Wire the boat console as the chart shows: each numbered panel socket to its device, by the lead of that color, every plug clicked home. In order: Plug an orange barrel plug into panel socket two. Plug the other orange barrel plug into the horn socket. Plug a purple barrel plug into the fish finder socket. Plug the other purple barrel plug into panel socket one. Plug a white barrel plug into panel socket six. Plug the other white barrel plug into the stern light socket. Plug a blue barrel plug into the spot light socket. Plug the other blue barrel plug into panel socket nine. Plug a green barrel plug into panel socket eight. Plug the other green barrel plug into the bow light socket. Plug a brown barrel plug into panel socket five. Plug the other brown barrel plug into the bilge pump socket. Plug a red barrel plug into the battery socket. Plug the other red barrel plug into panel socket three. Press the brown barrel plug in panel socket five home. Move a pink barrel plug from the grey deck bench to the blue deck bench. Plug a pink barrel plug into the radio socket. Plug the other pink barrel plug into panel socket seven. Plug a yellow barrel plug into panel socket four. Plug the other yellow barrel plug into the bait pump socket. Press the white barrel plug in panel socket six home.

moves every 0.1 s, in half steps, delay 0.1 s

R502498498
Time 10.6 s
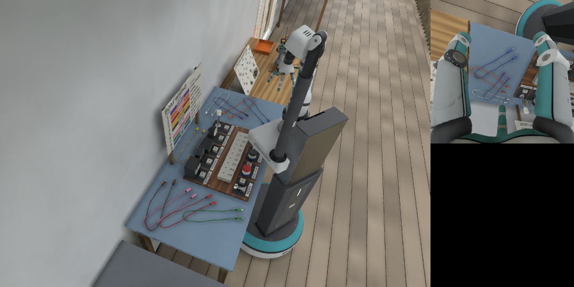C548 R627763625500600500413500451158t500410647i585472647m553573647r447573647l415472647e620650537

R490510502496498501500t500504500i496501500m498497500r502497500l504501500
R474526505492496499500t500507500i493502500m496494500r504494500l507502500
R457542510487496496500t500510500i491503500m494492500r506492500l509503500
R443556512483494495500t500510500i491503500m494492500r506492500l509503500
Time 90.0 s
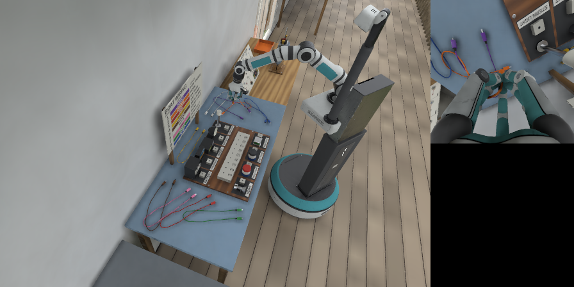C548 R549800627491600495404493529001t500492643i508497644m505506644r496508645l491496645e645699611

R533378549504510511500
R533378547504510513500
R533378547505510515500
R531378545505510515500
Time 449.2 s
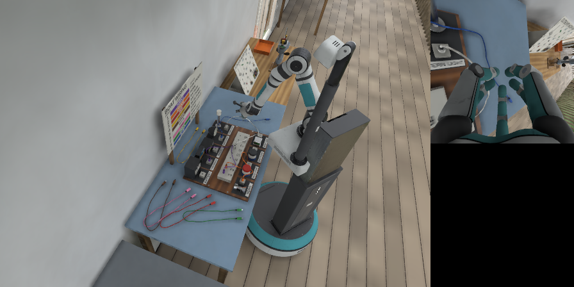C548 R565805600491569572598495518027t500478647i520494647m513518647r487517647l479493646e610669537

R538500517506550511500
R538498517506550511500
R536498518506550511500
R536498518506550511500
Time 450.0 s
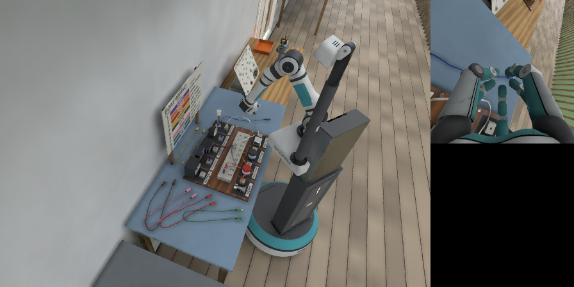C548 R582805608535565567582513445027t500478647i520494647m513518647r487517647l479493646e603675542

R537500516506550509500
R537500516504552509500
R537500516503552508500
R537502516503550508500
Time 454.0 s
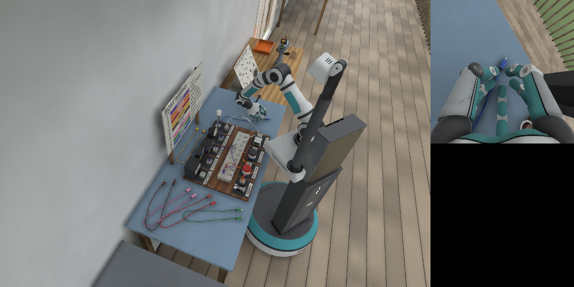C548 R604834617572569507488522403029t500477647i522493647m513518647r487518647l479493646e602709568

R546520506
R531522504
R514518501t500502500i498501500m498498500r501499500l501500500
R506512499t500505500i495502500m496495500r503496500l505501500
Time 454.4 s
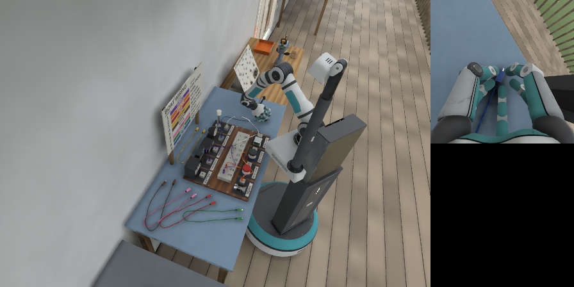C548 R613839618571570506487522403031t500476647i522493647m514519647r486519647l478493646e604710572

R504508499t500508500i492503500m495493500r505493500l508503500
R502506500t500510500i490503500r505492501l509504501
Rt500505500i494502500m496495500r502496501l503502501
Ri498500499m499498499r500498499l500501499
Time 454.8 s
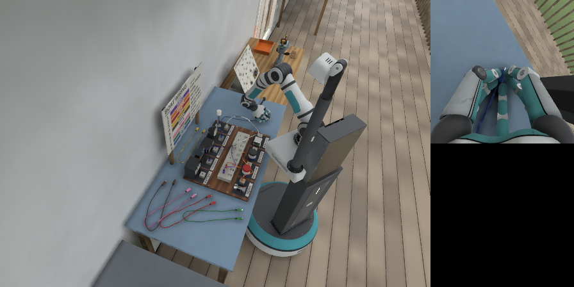C548 R613841618571570506487522403015t500485647i515495647m509513647r492513647l485494647e604711572

R502500498t500502497i496501496m496495496r501495496l504503496
R500500498t500504497i494502496m495494495r503493495l506504496
Rm496495496
R500498500t500501500i498501500m499498499r501496499l503503499
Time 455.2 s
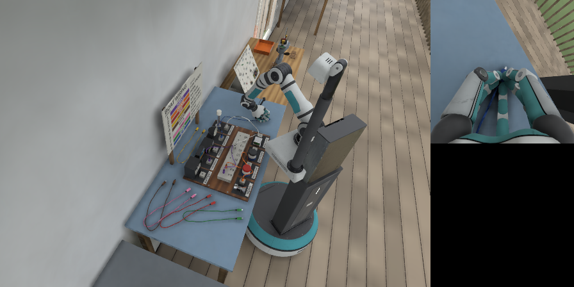C548 R613841618571570506487522403008t500488645i510496645m506509645r494512646l488494645e604711572

Rt500503499i496502498m497496498r503493497l506504497
hold
Ri495502497
Rm497495497
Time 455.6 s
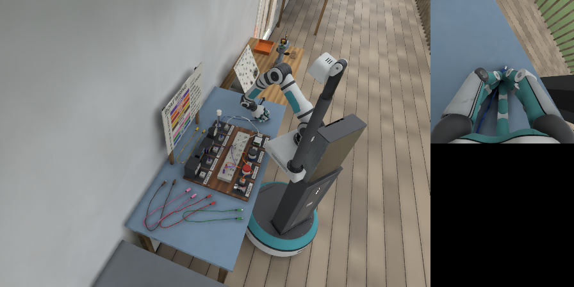C548 R613841618571570506487522403007t500488645i510497645m506509645r494512646l488494646e604711572

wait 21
R504496497
R504492497
R502486500
R502482498500496502500
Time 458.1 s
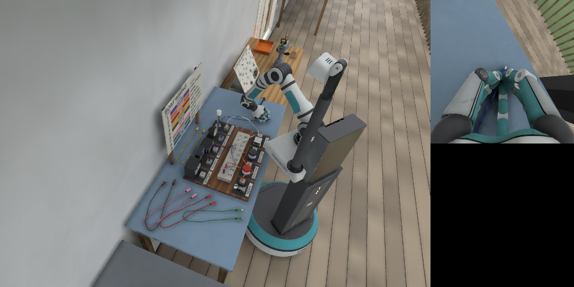C548 R613840618571570506487522403007t500488645i510496645m506508645r494511646l488494646e604710572

R502480489506476509500
R502478479512456520500
R504478475514450530500
R504478479509452537500
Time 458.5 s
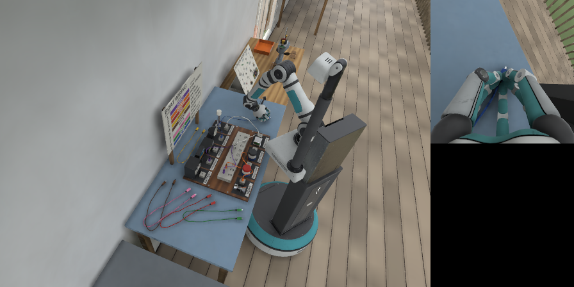C548 R613836616560576526506528404007t500488645i510496645m506508645r494511646l488494646e610697561

R505480483504456544500
R506482487501462549500
R504484491496468554500
R501484494491474552500
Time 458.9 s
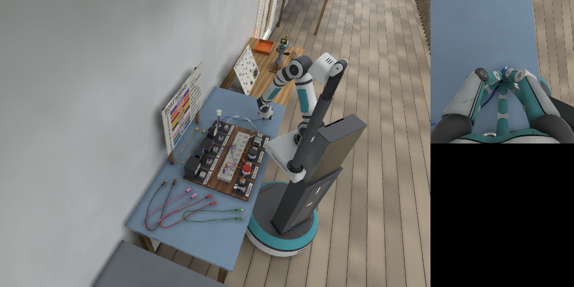C548 R612833613526587541524535409007t500488645i510496645m506508645r494511646l488494646e623686553

R501488496490484536500
R502494500493492520500
R500498502496494511500
R500500502496494511500
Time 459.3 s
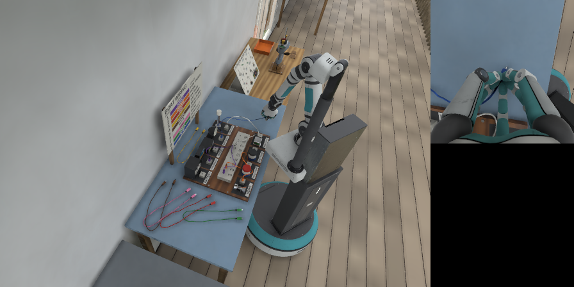C548 R611831612496593537526536411007t500488645i510496645m506508645r494511646l488494646e634682548

R501498504498496511500
R502498502498496511500
R502498500494494511500
R502496500491492516500
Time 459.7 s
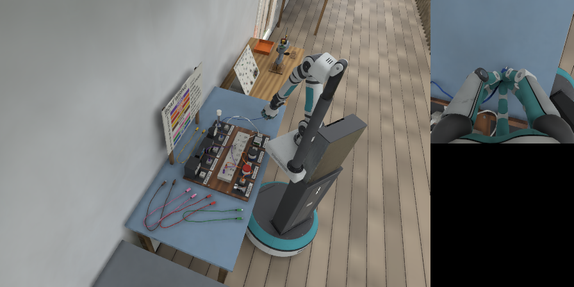C548 R611831613486593533527536411007t500488645i510496645m506508645r494511646l488494646e637682550

R499494504486488521500
R497496507476480527500
R496500511469472530500
R497502515465464529500
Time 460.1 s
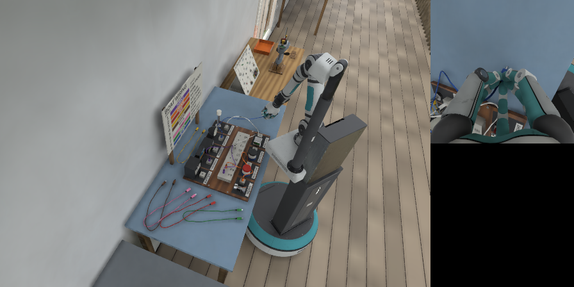C548 R609830613470593521531530410007t500488645i510496645m506508645r494511646l488494646e640683553

R495504517462458523500
R491506518462452513500
R489506516464450505500
R484506515469448496500
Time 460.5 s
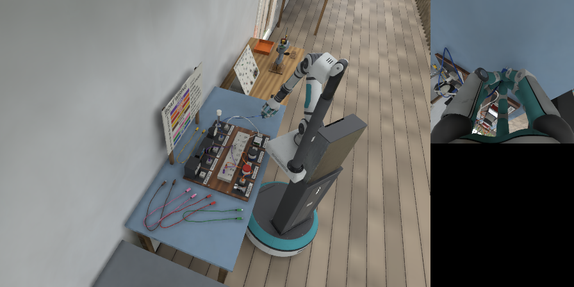C548 R607831616456587477559509420007t500488645i510496645m506508645r494511646l488494646e642695574

R482508515470446489500
R480510514472448483500
R479510510476454480500
R487504504488472488500
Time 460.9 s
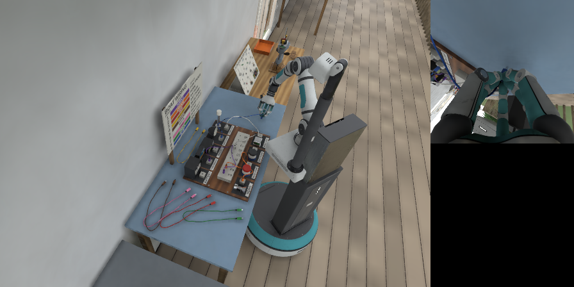C548 R604833618476582448583489445007t500488645i510496645m506508645r494511646l488494646e635706584

hold
R504496497500500500500
hold
hold
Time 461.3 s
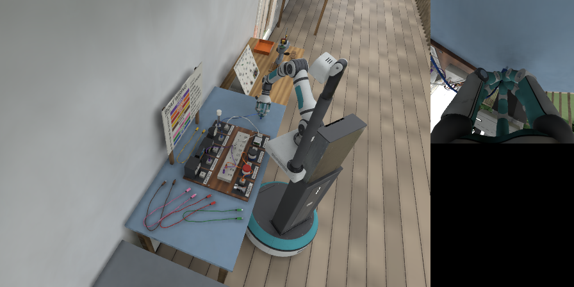C548 R603834619488580441588481456007t500488645i510496645m506508645r494511646l488494646e630711586

hold
hold
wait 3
R503510504490500502500
R503520508483500505500
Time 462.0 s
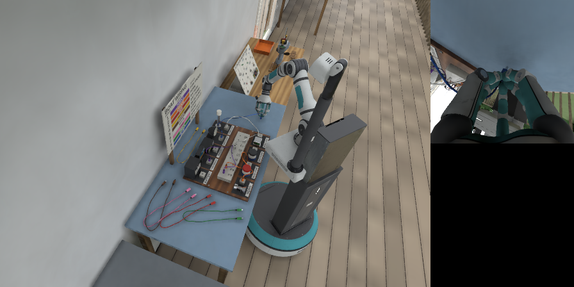C548 R603834619487579440588481456007t500488645i510496645m506508645r494511646l488494646e630711586

R504518511m497496498l505504497
R504508509500500500500i496502498r502494497
R503504506510500498500t500501500i498501499m498498499r502495498l504503498
R503504504518500497500t500499500i501500500m501501500r500498499l501502499
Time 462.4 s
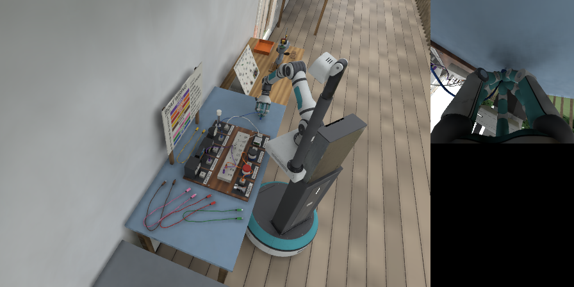C548 R603837621486576437588480457008t500488645i510496645m506509646r492512647l487494646e630717591

R502500502531500492500t500497501i503499501m503503501r499499500l500501500
R502498498541500490500i503499501r500499499
R501494494545500490500
R501492492545500490500r501498499l502502499
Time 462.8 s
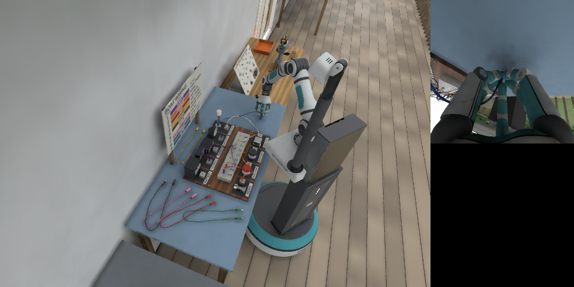C548 R604836622490589455587486453013t500486646i513496646m508511646r491513647l485494647e630708584

R500492490547500489500r501497499l502503499
R500494490547500489500
R500494490545500490500l503504499
R500496490545500490500r500496499
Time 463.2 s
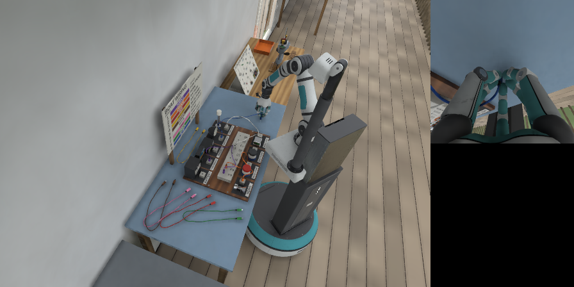C548 R604835621498599487586496450014t500485646i514495646m509512647r492514647l485494647e629695571

R500498490541498490500r499495499
R500498490535498494500l502505499
R499498492530500495500r498494499
R499500494
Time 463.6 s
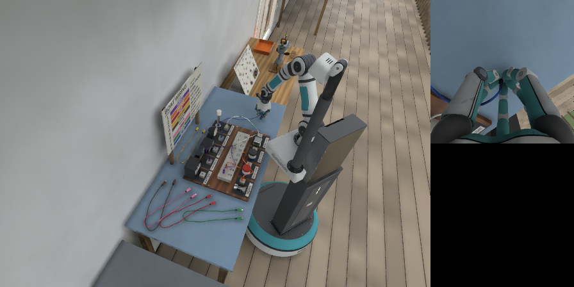C548 R603834621503599516587505451014t500485646i514495646m509512647r493514647l486494647e628689560

Rl501506498
Rr497494498
Rr497493498l501507498
Rr496493498
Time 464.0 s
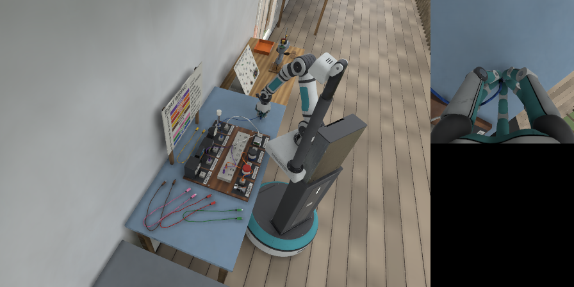C548 R603834620504598520587506451013t500485646i514495646m509512647r493513647l486494647e627688558

Rt500502500i498501500m498498500r498496499l500504499
R502500498t500501499i498501499m498498499r500496498l502503498
R502498498t500504498i495502497m496495497r503493497l507504497
R504496499t500504498i495502497
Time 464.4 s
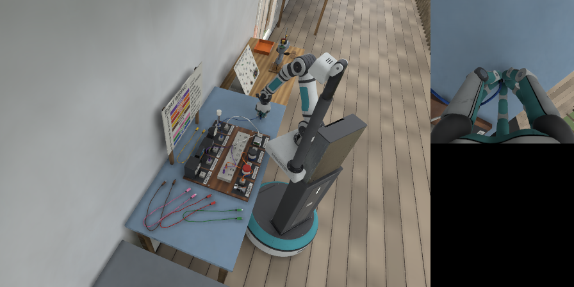C548 R603834620504598520587506451011t500487646i512496646m508510646r493513646l486493646e627688558

Rm497496497r502493497l506504497
hold
Rt500497502i503499502m502502502r499502502l498500501
Rt500498501i502499502m501503502r499502501
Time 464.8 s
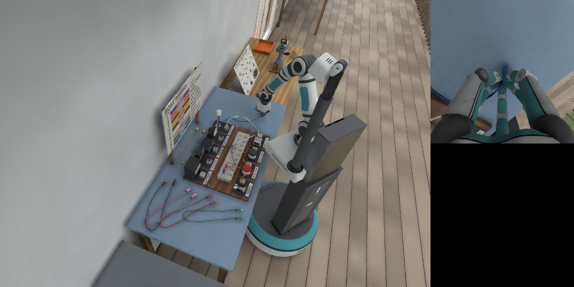C548 R603834620504598520587506451005t500489645i510497645m506508645r494508645l489496645e628688558

Rt500502499i497500499m498499499r502497498l504501498
Rt500501500i500500501m499500500r500499500l501500500
Ri499500500m499499500r501499500l501500500
Rt500503498i495502497m497495497r503495497l505502497
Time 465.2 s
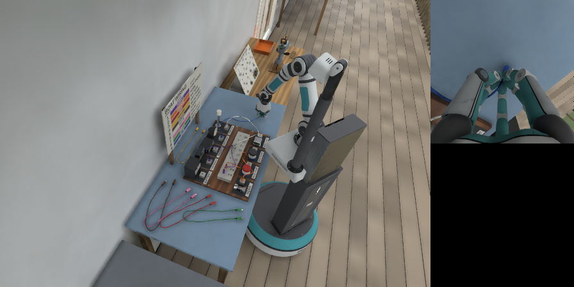C548 R603834620504598520587506451009t500487646i512496647m507510646r493510647l488496647e628688558

Rt500501500i498500500m499499500r501499500l501501500
Rt500501500i497501499m499498499r502498499l502501499
Rt500503498i494502497m497496497r504495497l505502497
R502498500498500500500t500500501i499500500m500500501r501500500l501500500
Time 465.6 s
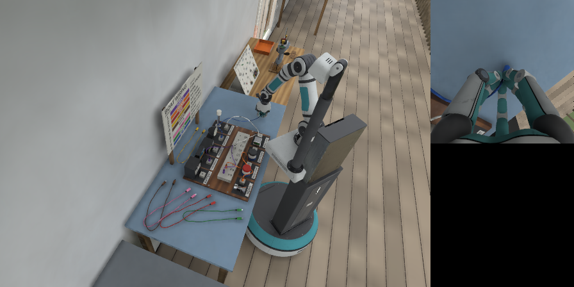C548 R603834620504598520587506451007t500488646i511496647m507509646r493509647l488496646e628688558

R502500498494500501500t500501500i498501499m499499499r501499499l501501499
R501502494489500504500t500504498i494502497m496495497r504495497l505502497
R501502492485500505500t500501500i499500500m499499500r500499500l501501500
R501502492484500503500
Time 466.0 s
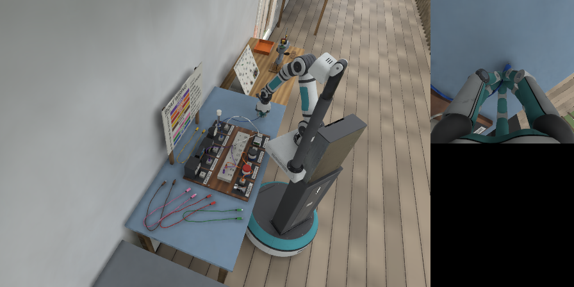C548 R603834619503599514587504450006t500489646i510497646m507508646r494509646l489496646e628688559

R501504492486500503500
R499504494491500504500
Rr501499499
Ri499500499
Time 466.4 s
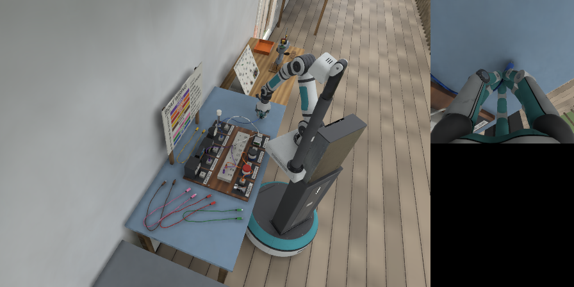C548 R602835618501600505587502450008t500488647i511496647m507509647r492510647l488496647e628689562

Rr502499499
Ri498500499l502500499
Rt500504499i498500499m498497499r503497499l504501499
R504498497t500506499i499500499m496494501r504495499l506502499
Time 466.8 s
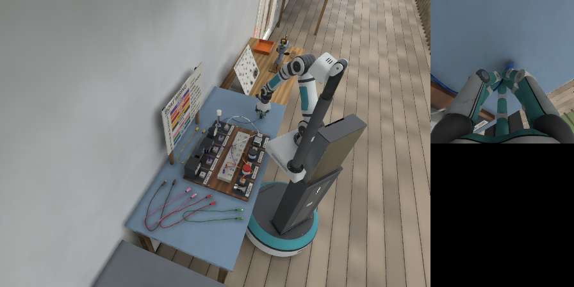C548 R602835618501600505587502450008t500488647i512496647m507509647r493510647l488496647e628689562

Rt500506499r504494500
Rt500507499m496496500r505493501l508502501
Rt500508499m499500497r506492500l509502501
Rt500509499r506491497l510503498
